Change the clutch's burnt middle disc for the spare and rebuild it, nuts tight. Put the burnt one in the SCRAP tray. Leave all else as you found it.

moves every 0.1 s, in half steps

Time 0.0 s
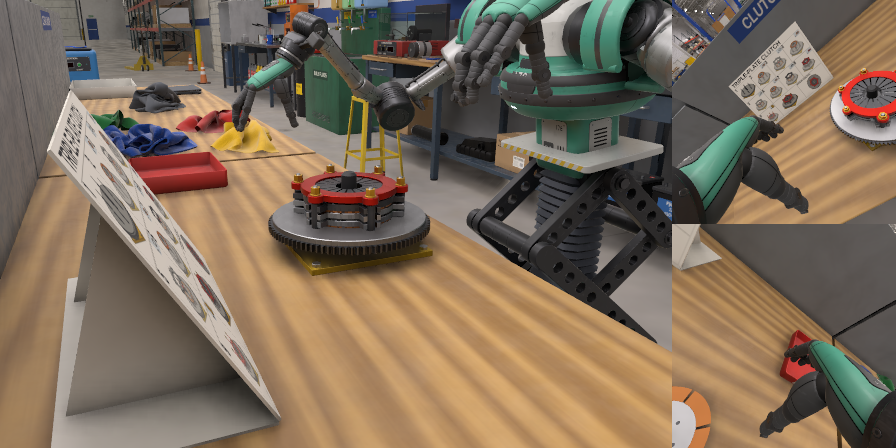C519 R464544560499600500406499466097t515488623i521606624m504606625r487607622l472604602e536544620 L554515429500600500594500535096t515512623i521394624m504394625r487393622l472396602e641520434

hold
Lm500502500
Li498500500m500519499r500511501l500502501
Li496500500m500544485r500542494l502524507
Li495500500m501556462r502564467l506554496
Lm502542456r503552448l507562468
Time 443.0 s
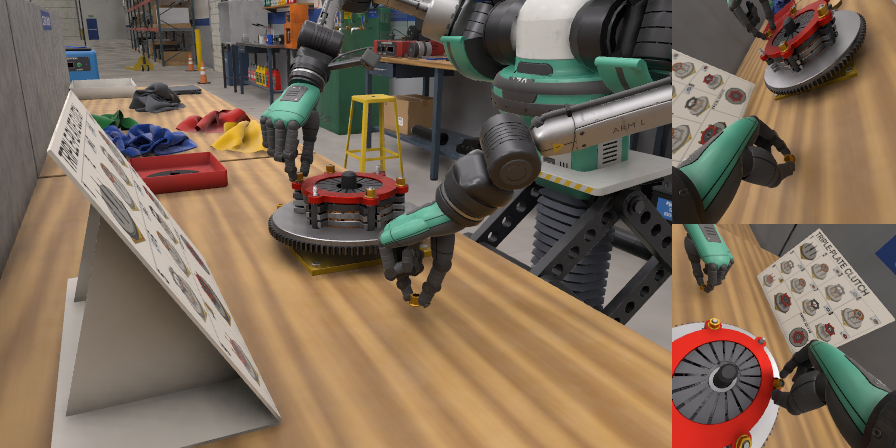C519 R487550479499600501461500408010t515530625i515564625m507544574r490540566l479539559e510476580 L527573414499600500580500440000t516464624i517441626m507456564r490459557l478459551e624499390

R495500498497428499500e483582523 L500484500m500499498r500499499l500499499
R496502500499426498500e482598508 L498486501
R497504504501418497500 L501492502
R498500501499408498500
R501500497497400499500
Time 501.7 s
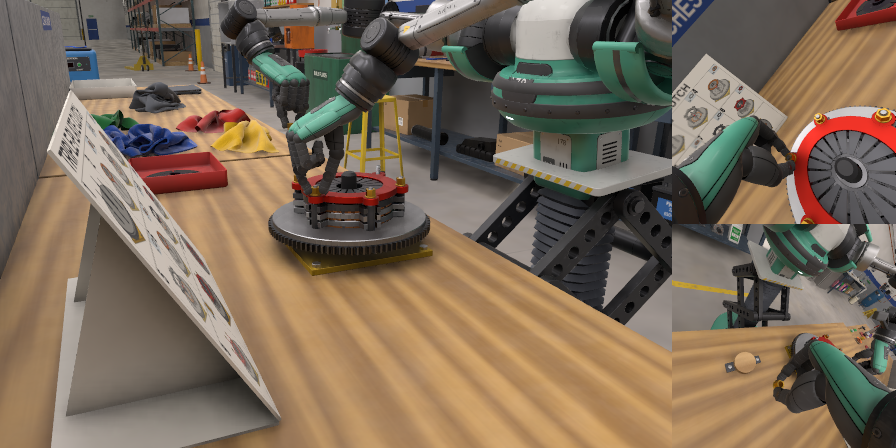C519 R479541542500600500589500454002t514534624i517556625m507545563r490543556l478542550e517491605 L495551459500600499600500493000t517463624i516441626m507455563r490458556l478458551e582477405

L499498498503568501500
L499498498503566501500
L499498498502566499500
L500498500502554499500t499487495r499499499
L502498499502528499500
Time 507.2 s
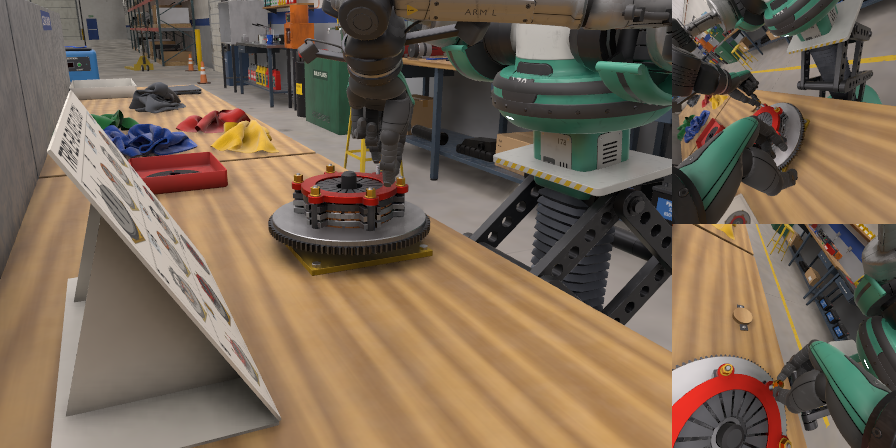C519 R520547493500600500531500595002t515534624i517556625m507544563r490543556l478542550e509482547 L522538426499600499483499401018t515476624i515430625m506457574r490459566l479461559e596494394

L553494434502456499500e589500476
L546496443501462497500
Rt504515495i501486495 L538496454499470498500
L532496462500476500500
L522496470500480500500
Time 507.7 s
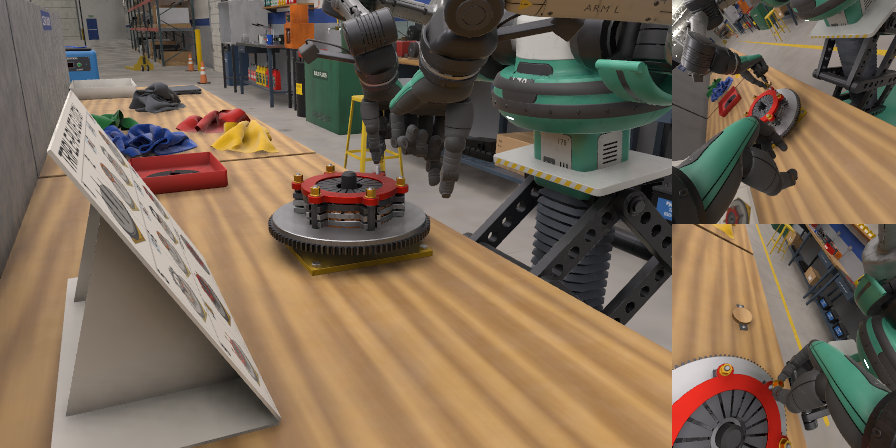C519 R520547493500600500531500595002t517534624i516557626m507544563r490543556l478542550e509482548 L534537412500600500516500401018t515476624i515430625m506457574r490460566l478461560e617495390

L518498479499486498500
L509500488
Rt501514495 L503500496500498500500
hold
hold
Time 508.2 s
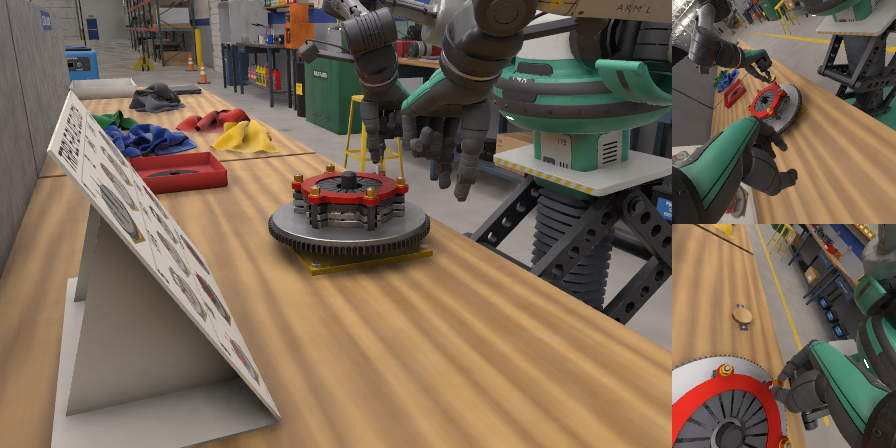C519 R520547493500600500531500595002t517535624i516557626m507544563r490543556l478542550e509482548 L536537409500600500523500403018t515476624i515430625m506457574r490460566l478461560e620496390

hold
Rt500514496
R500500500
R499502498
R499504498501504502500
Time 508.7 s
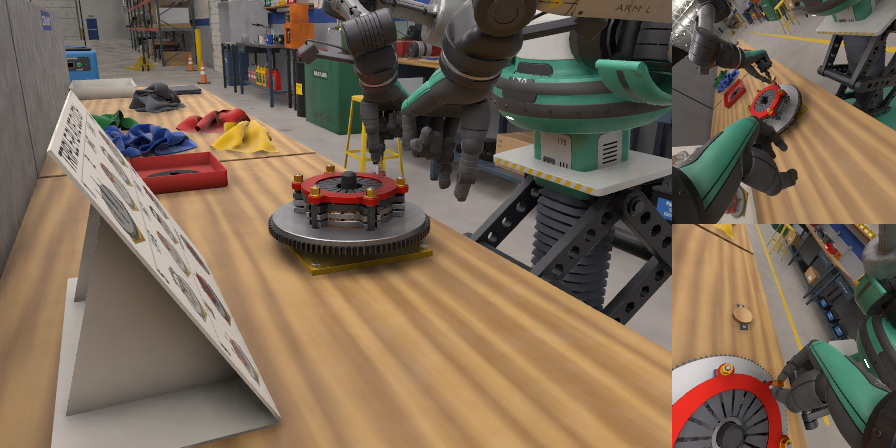C519 R520547492500600500531500595002t516534624i516557626m507544563r490543556l478542550e509482547 L536537409500600499523499403018t515476624i515430625m506457574r490460566l478461560e620496390

R500506500501512502500
R500506500500518500500
R500508500500520500500
R500508500500518500500
R500508500500518500500
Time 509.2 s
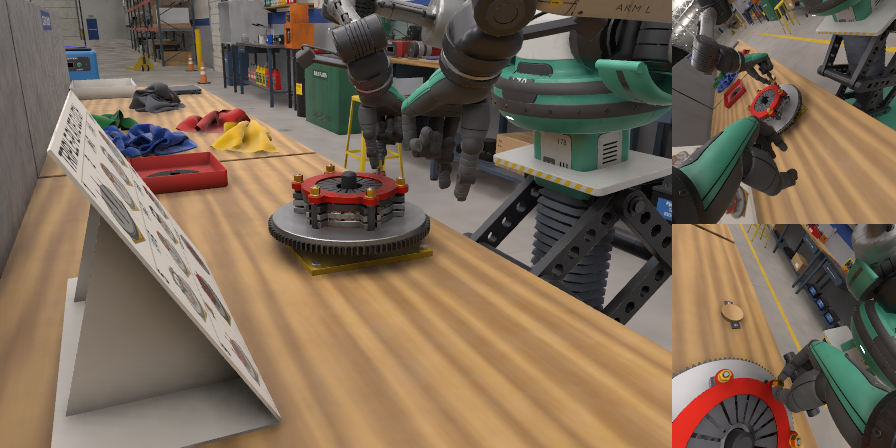C519 R520549492499600500546500589002t516535624i516557626m507544563r490543556l478542550e508484548 L536537409500600499523499403018t515476624i515430625m506457574r490460566l478461560e620496390

R500508500500518500500e498502505
R500508500500518500500e498502505
R500506500499514498500t500513495e498502505
hold
R500500500500502500500
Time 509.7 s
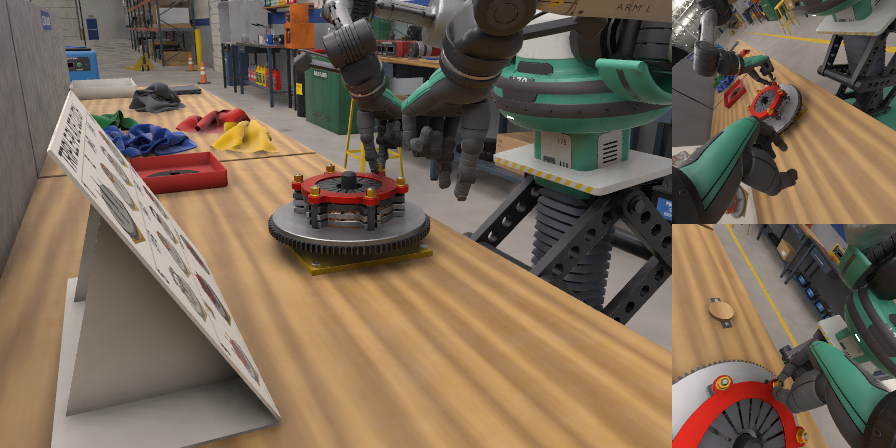C519 R520551493500600500556500583002t515534624i516557626m507544563r490543556l478542550e508484549 L536537409500600499523499403018t515476624i515430625m506457574r490460566l478461560e620496390

hold
hold
R500500500500504500500
R500498500500512500500
R499498498498528501500
R499498498498544501500
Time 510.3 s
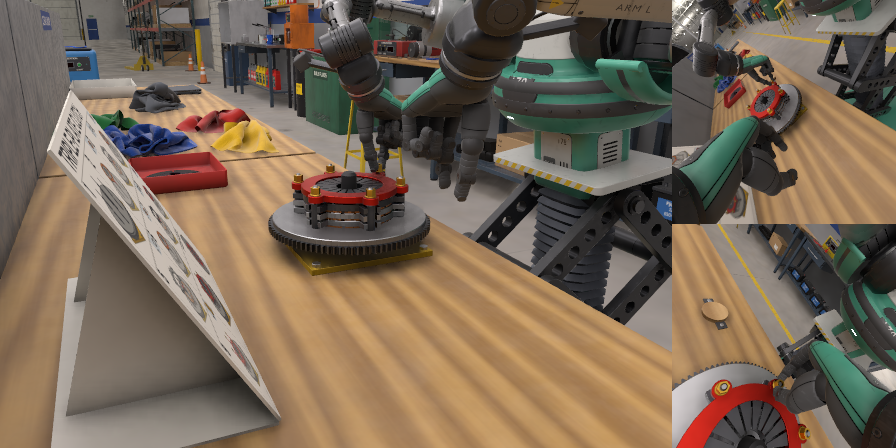C519 R520550492500600500564500577002t515535624i516557626m507544563r490543556l478542550e507485551 L536537409500600500523500403018t515476624i515430625m506457574r490460566l478461560e620496390

R499498498500566500500e494500535
R499498498500590500500
R499498498500604500500e494498572
R499498498499608498500
R499498498499608498500e505494591
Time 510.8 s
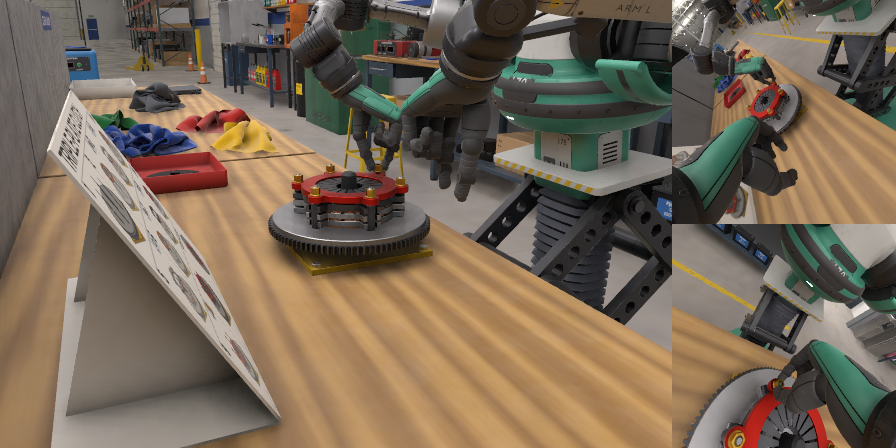C519 R520551492499600501600501508002t515535624i516557626m507544563r490543556l478542550e506485566 L536537409500600500523500403018t515476624i515430625m506457574r490460566l478461560e620496390

R499498498500608500500 L500498500
R497498499500606500500e520478590
R497496499498604501500i503484494
R497496499498598501500e531466572
R497498499498592501500
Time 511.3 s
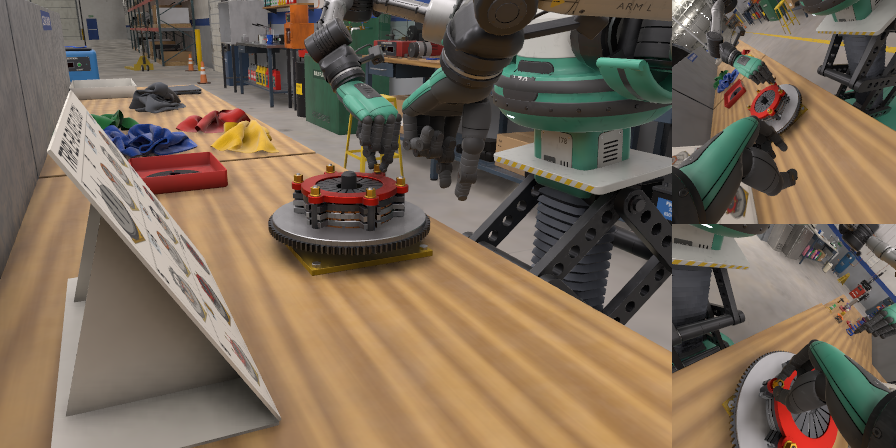C519 R520551492500600501564501423002t515534624i516557626m507544563r490543556l478542550e511480588 L536537409500600500523500403018t515476624i515430625m506457574r490460566l478461560e620495390

R498498501500586500500e528470542
R498496501500582500500e526466531
R500496500498574501500
R500498500498564501500e526438493
R501498502502560499500e514464492
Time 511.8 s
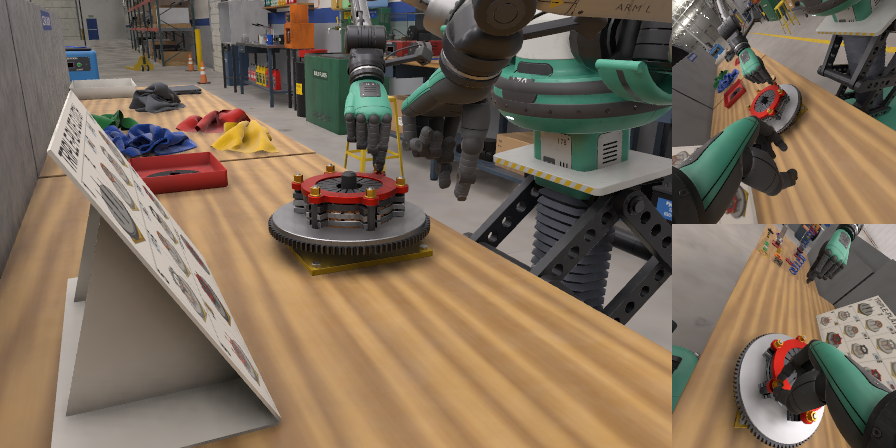C519 R520551492500600500499500400002t515534624i517557626m507544563r490543556l478542550e518468593 L536537409500600500523500403018t515476624i515430625m506457574r490460566l478461560e620496390

R503498501502564499500e497504499
R501498502502568499500e485530502
R499498503500574500500t505514496
R501498502501578502500
R503498501503584501500
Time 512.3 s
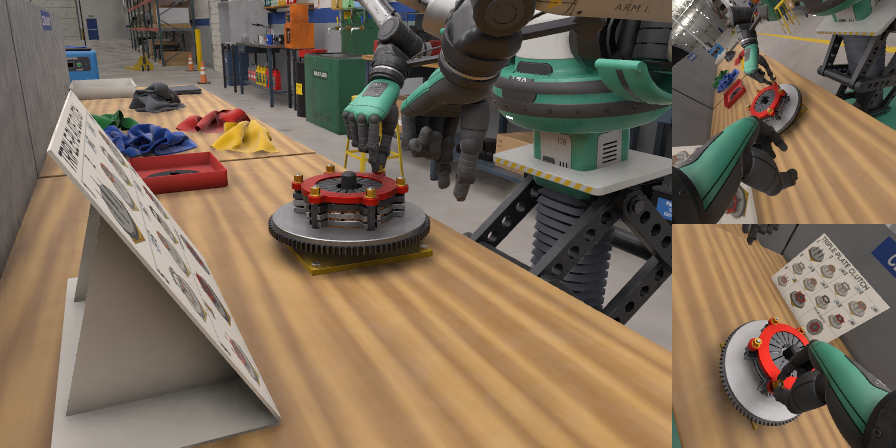C519 R520551492501600500440500420002t514534624i517557626m507544563r490543556l478542550e515470589 L536537409500600499523499403018t515476624i515430625m506457574r490460566l478461560e620496390

R503500501502588499500e485480415
R503500501502594499500
R503498501503600501500e493482388
R504500500504604500500
R504500500504606500500e503498393
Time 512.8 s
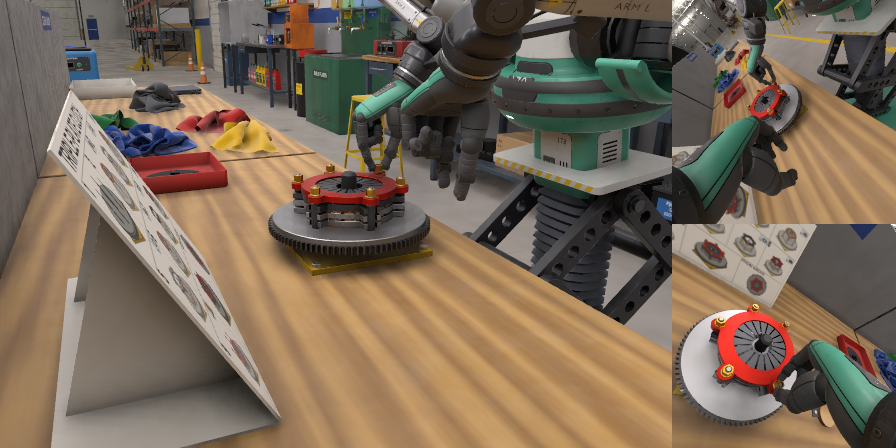C519 R519551492500600499400500495002t514534624i517557626m507544563r490543556l478542550e512466564 L536537409500600499523499403018t515476624i515430625m506457574r490460566l478461560e620495390

R504500500504608498500e512496402
R506500499504608498500
R506498499504610498500e504520434
R507500501504600498500
R506500499504560498500t506513496
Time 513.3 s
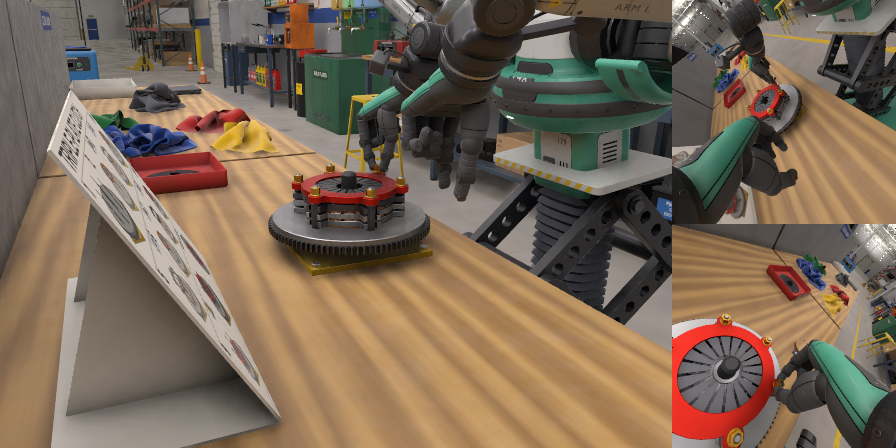C519 R519551492499600499439500579002t514535624i517557626m507544563r490543556l478542550e514469546 L536537409500600499523499403018t515476624i515430625m506457574r490460566l478461560e620496390

hold
R504498500501504497500
hold
R502500499500500500500
hold
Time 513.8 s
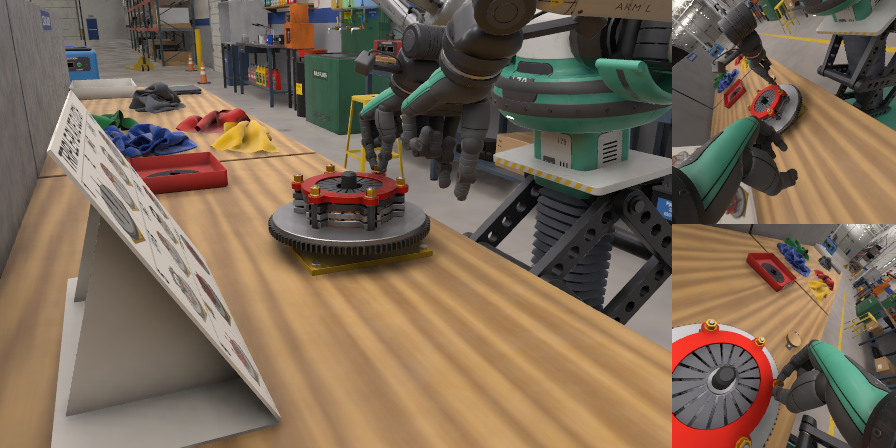C519 R519551493498600499447500585002t516534624i517557626m507544563r490543556l478542550e514470545 L536537409500600499523499403018t515476624i515430625m506457574r490460566l478461560e620496390

hold
hold
R502500499501498497500t502511497i501488495
R504500498502496495500t501504499i501495499
R505498497500488496500t500499500i500501500
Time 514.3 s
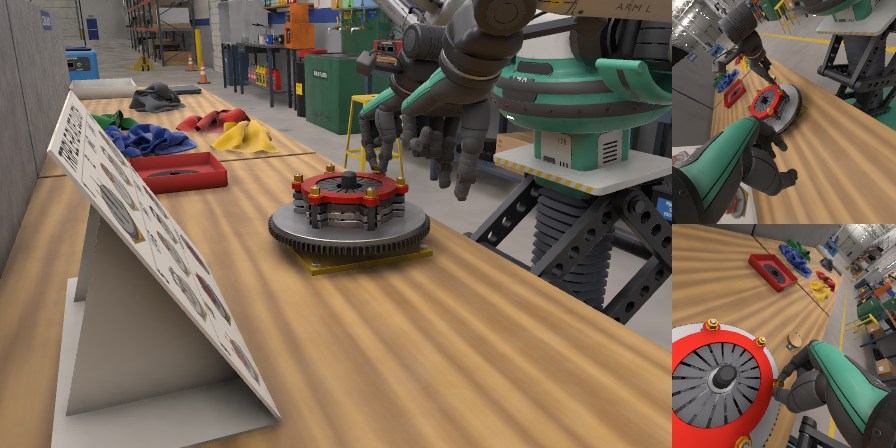C519 R519551492499600499445500584003t516534624i516558626m507544563r490543556l478542550e514470545 L536537409500600499523499403018t515476624i515430625m506457574r490460566l478461560e620496390

R506498499501472497500
R504500500499440498500t500498500i500501499
R503500501499410498500t500497500i500501499e500480541
R501500502500396500500t500495500i500504499m500500501r500500501l500500501
R499500503500392500500t500497500m500500504r500500503l500498504
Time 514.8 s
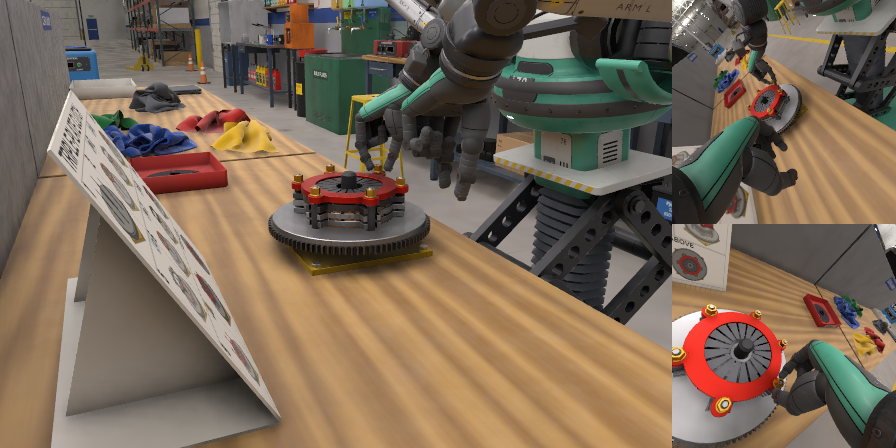C519 R520551492500600500404500529009t516530624i516563625m507544563r490543556l478542551e514466553 L536537409500600500523500403018t515476624i515430625m506457574r490460566l478461560e620496390

R499498503498394501500i499503499m500497506r500499504l501497504e497490591
R498498501498394501500t499500500i499501500m499499507r500498507l500499504
R498498501498396501500i499499500m499500504r500499504l501500502e504510610
R499500503498398501500m500500502r499501503l500500502
R499500503497400499500m500500502r500500502e517522605
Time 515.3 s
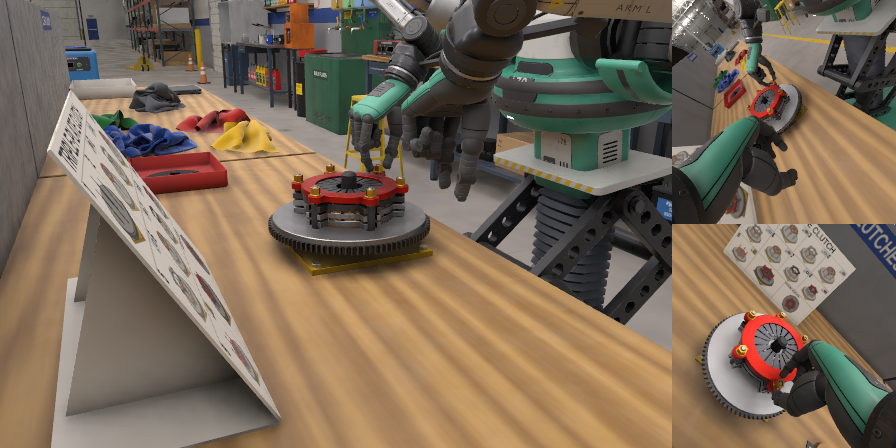C519 R520551492500600501422500438010t515529624i515564625m506543570r490542563l478540556e514467579 L536537409500600500523500403018t515476624i515430625m506457574r490460566l478461560e620496390

R498498501499404498500m500500502r500500502l500500502
R497498499499412498500m500500502
R497500499497420499500m500500502r500500502l501500502e513508541
R497500499497428499500r500499501
R496498497497432499500m500501502r500499501e495534519
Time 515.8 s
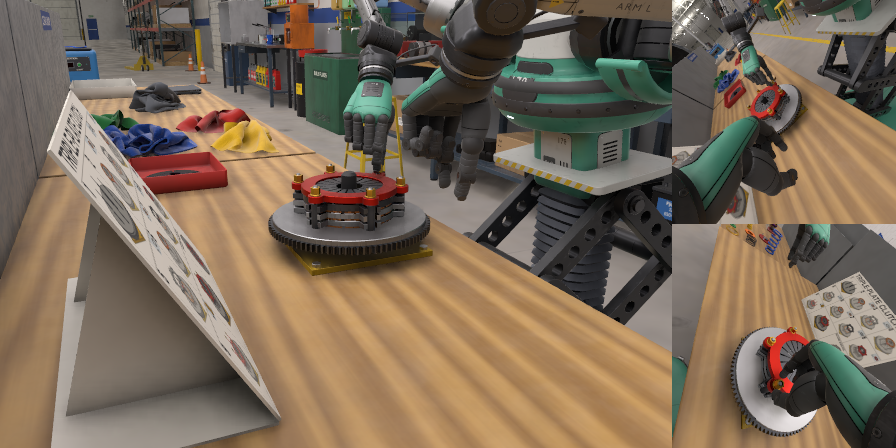C519 R520551492499600501486501401009t515529624i515564625m507542573r490541566l479539559e517470594 L536537409500600500523500403018t515476624i515430625m506457574r490460566l478461560e620495390

R496498497499434498500l500500501e480574522
R497500499499430498500e474596515
R498500501499422498500e475586496
R499502503499412498500
R500500500500404500500
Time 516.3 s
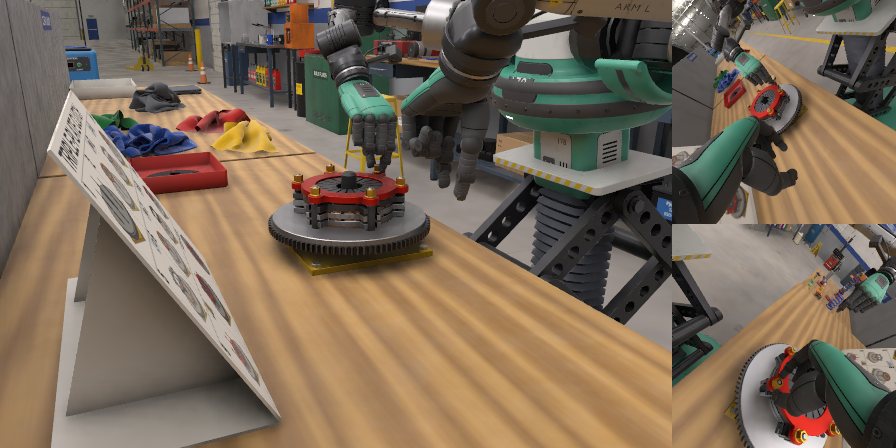C519 R519550492500600501555501417010t515529624i515564625m507543574r490540566l479539559e511489594 L536537409500600499523499403018t515476624i515430625m506457574r490460566l478461560e620496390

R503500496498398501500
R503500496497394499500e472520417
R502502499500394500500
R502502499501394502500e484506404
R502502499501392502500
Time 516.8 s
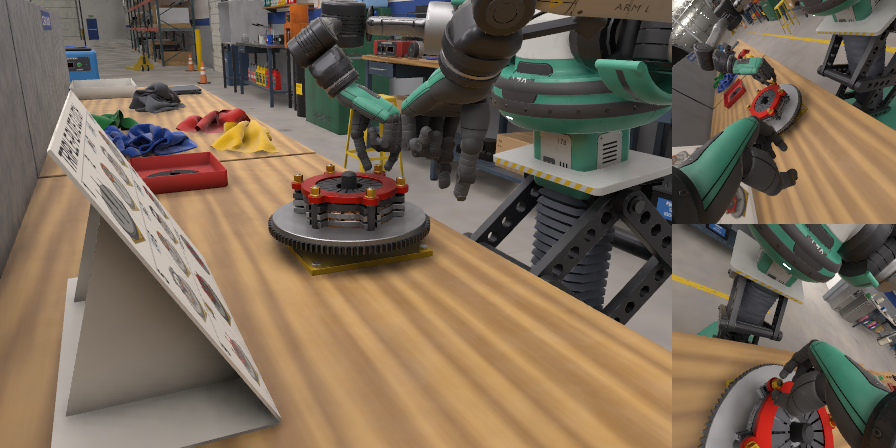C519 R520550492500600499600500498010t515529624i515564625m507543574r490540566l479539559e505495573 L536537409500600499523499403018t515476624i515430625m506457574r490460566l478461560e620496390

R502500499501392502500e498488401
R503500501501392502500e504480411
R503500501501392502500e508480420
R501500502500390504500e516454430
R499500503500392504500e521440438
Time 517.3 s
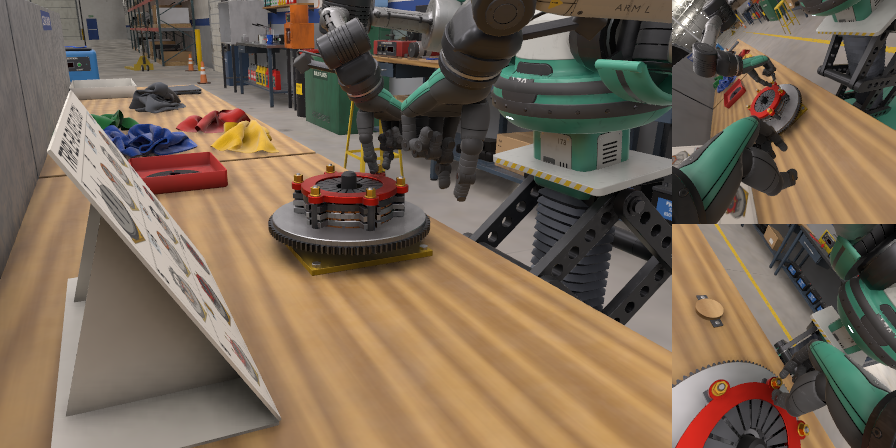C519 R520550492501600499556501583010t515529624i515564625m507543574r490540566l479539559e506490552 L536537409500600499523499403018t515476624i515430625m506457574r490460566l478461560e620496390

R499498503502416504500
R499500503501458502500
hold
hold
R500500500501500502500
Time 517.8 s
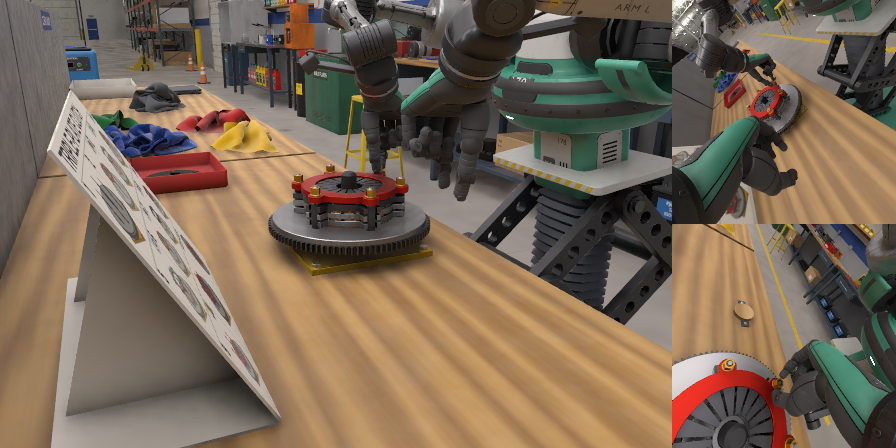C519 R520551492500600499531500595010t515529624i515564625m507543574r490540566l479539559e508485547 L536537409500600499523499403018t515476624i515430625m506457574r490460566l478461560e620496390

hold
hold
Rt500505500i500496500
R499498503500502500500
R499498503500504500500t500505500i500496500
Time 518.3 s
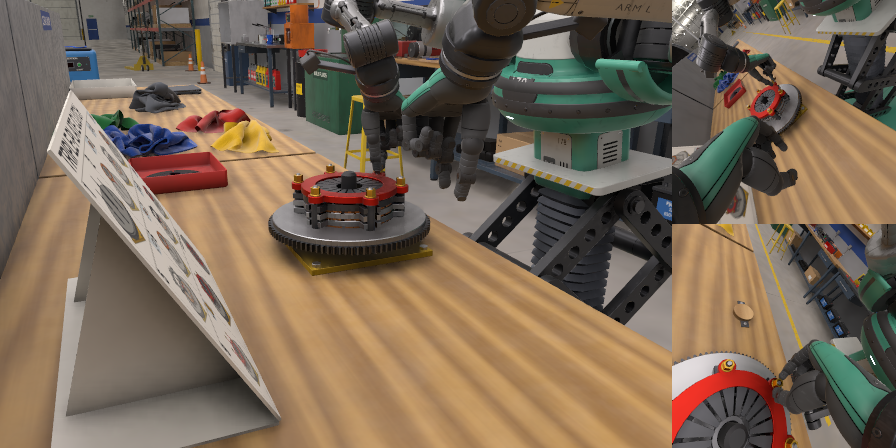C519 R520550492500600500532500595005t515533625i515561625m507543574r490540566l479539559e508485547 L536537409500600500523500403018t515476624i515430625m506457574r490460566l478461560e620496390

R500500500500506500500t500505500i500495500
R500500500500514500500t500499500e500498500
R500500500500528500500t500502499i500499499
R497500499500560500500t501507498i501494498m500500499r500500499l500500499e495502523
R497500499500592500500t501513496i502489496m500500497r500500497l500500497
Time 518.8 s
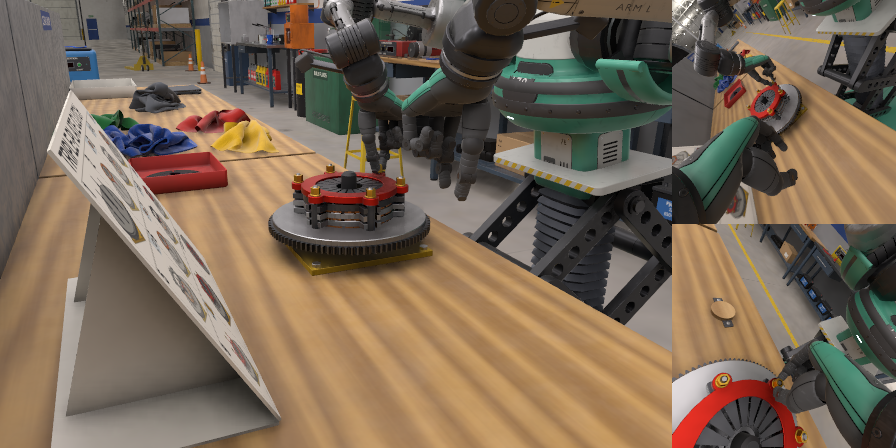C519 R520551492499600500561500579002t514535624i516559625m507544574r490540565l478539559e508485549 L536537409500600500523500403018t515476624i515430625m506457574r490460566l478461560e620496390

R498498501500606500500t502514496i503486495l501500497e489506559
R498498501500608500500m500500497r500500497
R498498501500610500500t503513496i502486495m500500497r500500497l501501498e494500581
R498498501499610498500m500500497l500500498e500494587
R498498501499608498500m500500497r500500497l500500498
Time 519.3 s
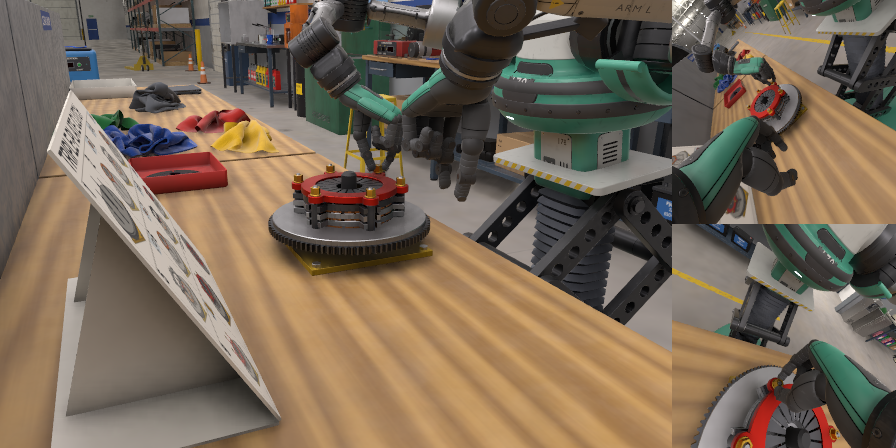C519 R520551492499600501600501492000t514536624i516558625m507544569r490540561l479540555e506486568 L536537409500600500523500403018t515476624i515430625m506457574r490460566l478461560e620496390

R498498501499608498500t504513496m500500497r500500497l500500498e515488597
R498498501500606500500
R501498502500602500500m500500497r500501497l500501498e527474581 Le500502500
R501498502498596501500
R501498502498590501500e533456551
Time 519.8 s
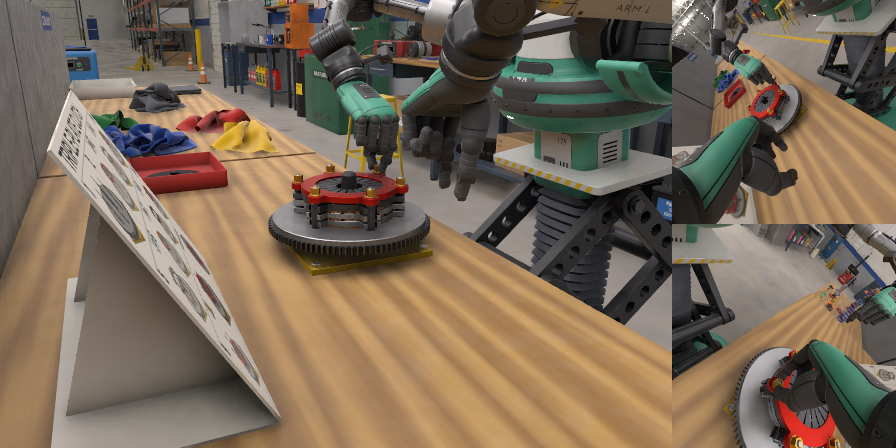C519 R520551492500600501553501415000t515536624i516558625m507544565r490541557l478541552e511480589 L536537409500600500523500403018t515476624i515430625m506457574r490460566l478461560e620496390

R501498502498584501500m500501498r499501499l500501499e531454535
R502498499500580500500
R502496499499570498500
R503496501498560501500t503514495r500502499e526438490
R504498500501558502500e511470491
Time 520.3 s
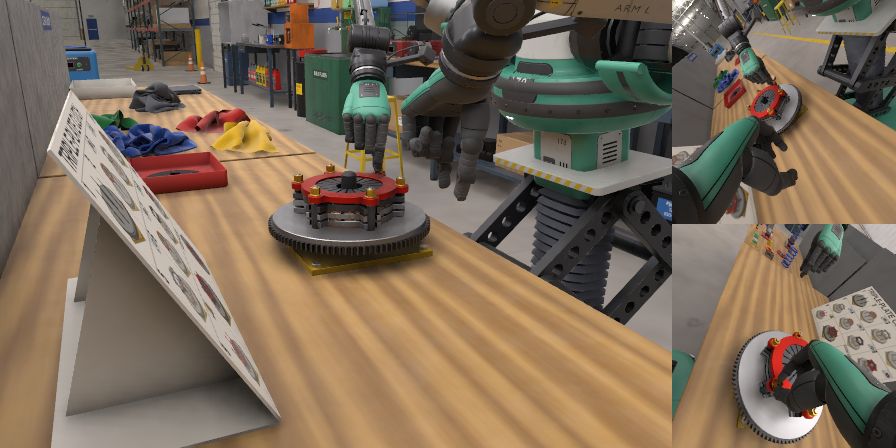C519 R520551492501600501490501400002t514535624i516558625m507545563r490542556l478542551e519466592 L536537409500600500523500403018t515476624i515430625m506457574r490460566l478461560e620496390

R504500500503560501500e495506498
R503498501500566500500
R502498499498572501500
R504498498501578502500
R504498498501584502500
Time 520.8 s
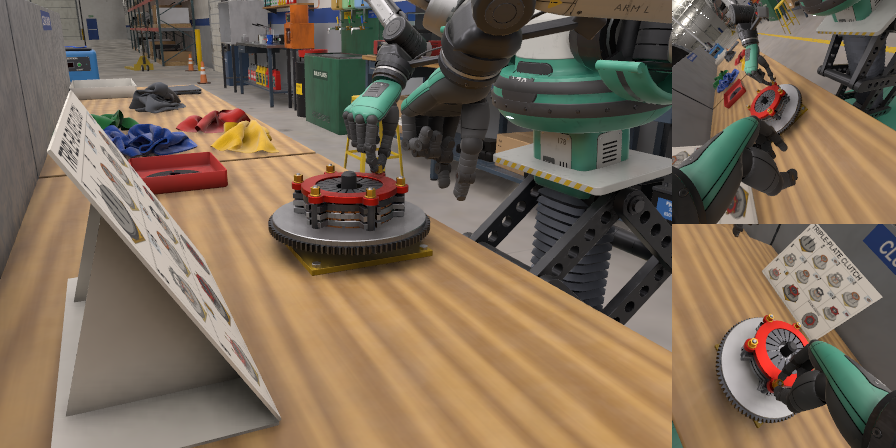C519 R520551492501600500432501427002t514535624i516558625m507545563r490543556l478542551e516467588 L536537409500600499523499403018t515476624i515430625m506457574r490460566l478461560e620496390

R504500498501590502500e487476411
R504498498503596501500
R504498498503600501500t506514495e497482387
R504500498503602501500
R503498496503606501500e504504395
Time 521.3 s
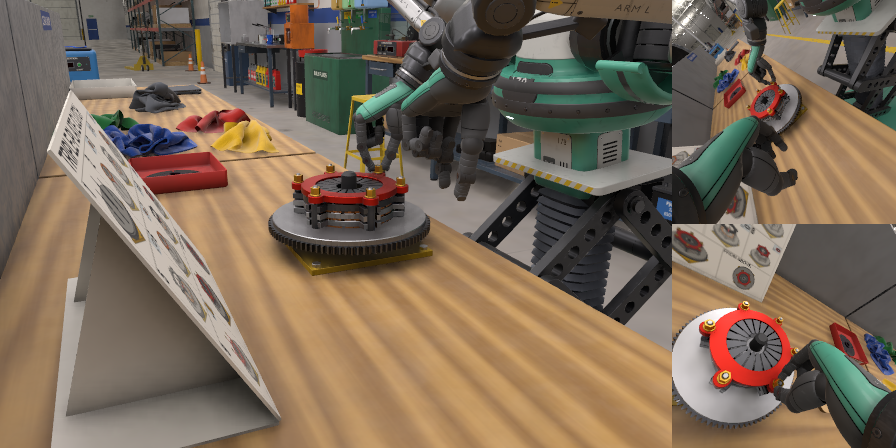C519 R520551493501600499400501508001t515535624i516558625m507545563r490543556l478542551e514463563 L536537409500600499523499403018t515476624i515430625m506457574r490460566l478461560e620496390

R503498496503608501500
R503500496503608501500e506518419
R503500496504608498500
R504498498502592499500 L500500500
R502498499502552499500
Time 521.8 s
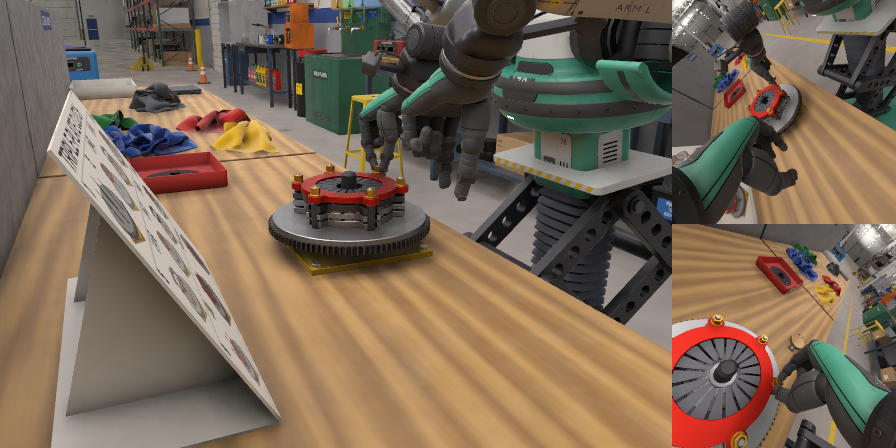C519 R520551493500600499445501583001t516536624i516558625m507545563r490543556l478542551e515468545 L536537409500600499523499403018t515476624i515430625m506457574r490460566l478461560e620496390

Rt503513496i502487495
hold
hold
Rt501508498i501492498
R500498500500496500500t500501500i500498500
R500498500500486500500t500499500i500501500
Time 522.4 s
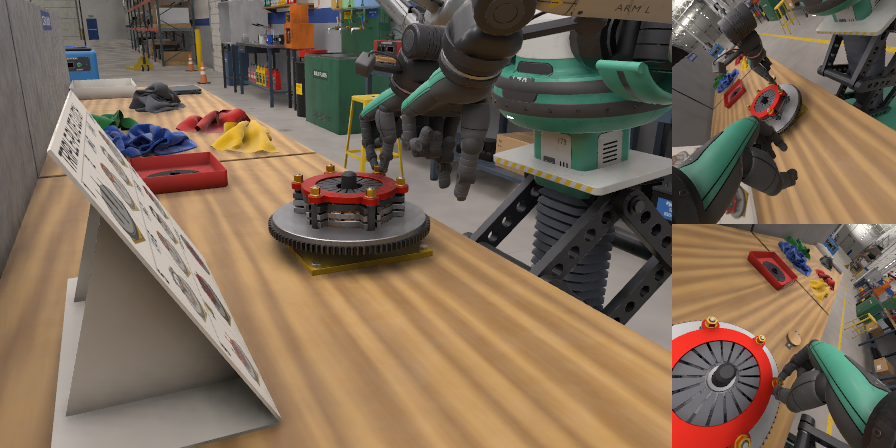C519 R520551492500600500446500584002t516535624i516559626m507545563r490543556l478542551e515468545 L536537409500600500523500403018t515476624i515430625m506457574r490460566l478461560e620496390

R502500499500472500500t500498500i500501500
R500500500498440501500t500498499i500502499e502482524
R501500502498410501500t501497500i500502500
R501498502498396501500e501476559
R499498503498394501500t500498500i500502500
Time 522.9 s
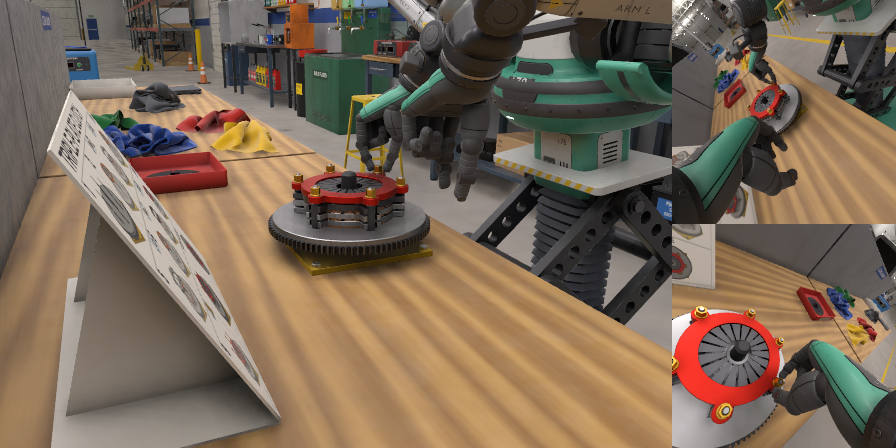C519 R520551492500600500407501538008t516532624i516563626m507545563r490543556l478542551e515464553 L536537409500600500523500403018t515476624i515430625m506457574r490460566l478461560e620496390

R498498501498394501500e496490589
R498498501498394501500m500499503r500498502l500499502
R498500501498396501500t499499500m500497504r500499504l501498503e503508608
R498500501498398501500m500499507r500498507l501498505
R498498501498402501500m500500504l500500504e513522602
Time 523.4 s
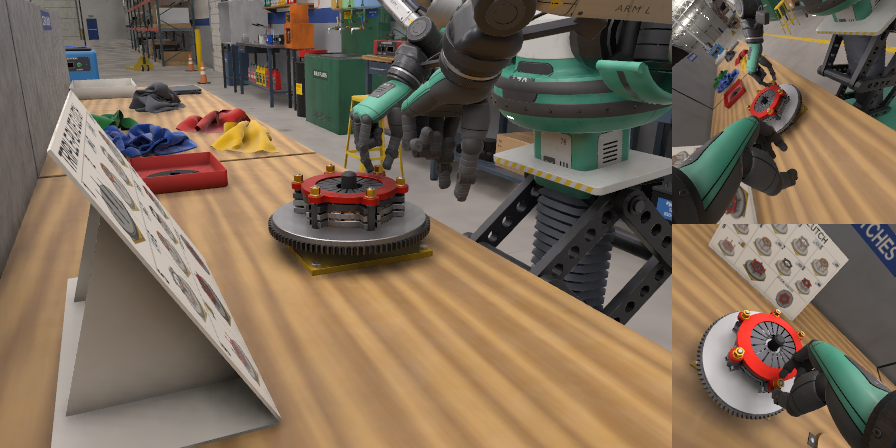C519 R520551492500600501416501445008t515530624i516564625m507542567r490541560l479540554e515465579 L536537409500600500523500403018t515476624i515430625m506457574r490460566l478461560e620496390

R498498501497406499500m500500503r500500504l500500503
R498500501499414498500m499500502r500500502
R497500499499422498500r500500502l500500502e513504536
R497500499499428498500m500500502
R496498497497434499500m500500502r500500502e495528521
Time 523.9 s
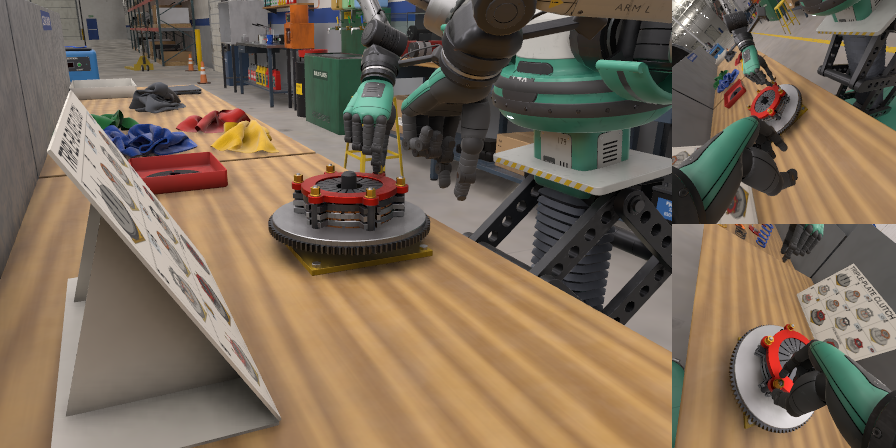C519 R520551492500600502479502402009t515530624i516564625m506543571r490541565l478540558e518468593 L536537409500600500523500403018t515476624i515430625m506457574r490460566l478461560e620496390

R496498497497438499500m500500502r500499501e481566524
R497500499499432498500m500501502l501499501e473592517
R498500501499422498500e472598504 Le500506500
R498502501499414498500 Le500496500
R500500500498406501500m500500501
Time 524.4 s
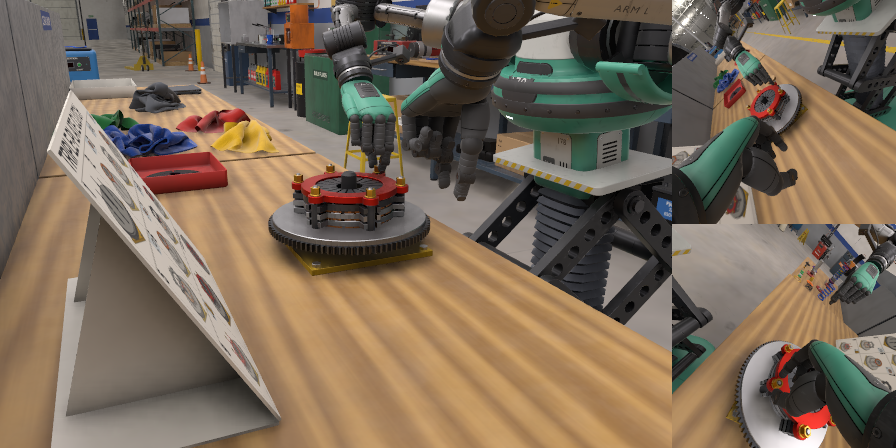C519 R519551492500600501544501410009t515530624i516564625m506543574r490540566l479539559e512487594 L536537409500600499523499403018t515476624i515430625m506457574r490460566l478461560e620496390

R504500498498400501500
R503500496500396500500
R501500497500392500500e475516409
R502502499500392500500
R502500499500392500500e489504401
